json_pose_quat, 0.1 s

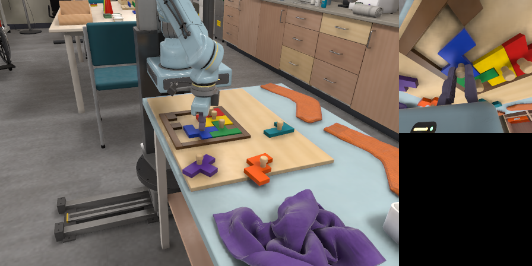R 628 -77 45, 0 0 -100, -90 44 0, 16. Camera 1371 -342 437, -83 29 -47, 32 95 1
{"arm": {"position": [0.628, -0.077, 0.045], "rotation": [0.001, 0.528, -0.849, 0.000], "gripper": 0.016}}

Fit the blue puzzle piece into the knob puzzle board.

{"arm": {"position": [0.627, -0.077, 0.045], "gripper": 0.026}}
